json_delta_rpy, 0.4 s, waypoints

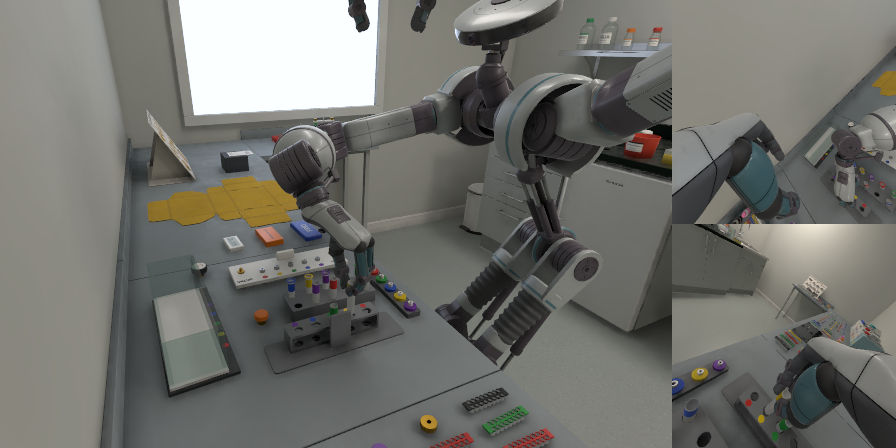R 565 352 119, -4 5 -100, -58 81 7, 4, tips 22 44 152, 34 69 155, 8 69 154. L 534 427 583, 0 0 -100, -100 0 0, 36, tips 21 -19 153, 22 -97 154, 8 -54 93. Base. Camera 704 1020 544, -15 -90 -40, -99 16 1

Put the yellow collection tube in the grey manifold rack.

{"right": {"position": {"x": -0.2, "y": 0.2, "z": -36.9}, "rotation": {"roll": -0.1, "pitch": 0.0, "yaw": 0.0}, "grip": 0.00, "thumb": {"thumb_x": 0.9, "thumb_y": 10.2, "thumb_z": -3.1}, "index": {"index_x": -1.4, "index_y": -5.2, "index_z": -1.8}, "middle": {"middle_x": -0.2, "middle_y": -4.4, "middle_z": -2.1}}, "left": {"position": {"x": -0.4, "y": -0.9, "z": 0.4}, "rotation": {"roll": 0.0, "pitch": -0.1, "yaw": 0.0}, "thumb": {"thumb_x": -0.2, "thumb_y": -0.1, "thumb_z": 0.0}, "index": {"index_x": 0.0, "index_y": -0.3, "index_z": 0.0}, "middle": {"middle_x": 0.0, "middle_y": 0.0, "middle_z": 0.2}}, "base": {"forward": 0.5, "left": -0.1, "turn_left": 0.0}}
